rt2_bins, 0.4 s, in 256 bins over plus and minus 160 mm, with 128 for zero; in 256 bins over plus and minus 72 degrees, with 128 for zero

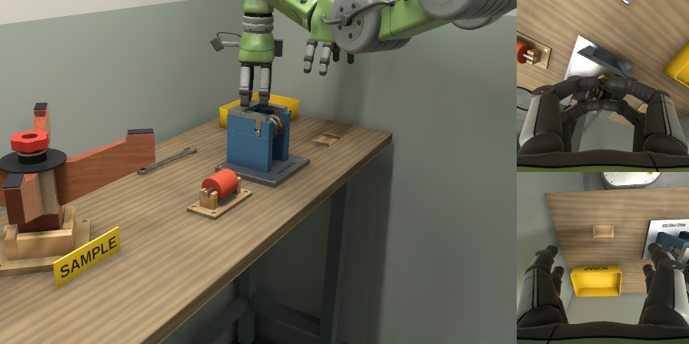R 441 -234 186, 0 0 -100, 3 100 0, 126, tips 18 -74 147, 18 74 147, -18 74 147, -18 -74 147. L 507 -22 125, 0 1 -100, 43 -90 0, 8, tips 18 11 131, 18 -13 130, -18 -6 130, -18 6 129. Base. Camera -33 922 447, 45 -80 -39, -87 -50 3

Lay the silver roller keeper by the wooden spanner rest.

0 128 128 128 128 128 128 0 128 128 128 128 128 128 128 128 128 128 128 128 138 121 128 128 128 217 255 128 128 128 128 128 128 128 128 128 128 128 128 128 128 128
